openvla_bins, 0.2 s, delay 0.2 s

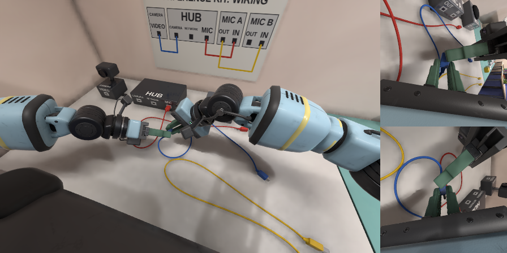R -60 8 461, -68 30 67, -66 -64 -39, 12. L -81 25 461, 85 17 50, 50 0 -86, 16. Base. Camera 437, 0 -66 -75

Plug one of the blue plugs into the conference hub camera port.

128 128 128 128 128 128 70 128 128 128 128 128 128 0 128 128 128
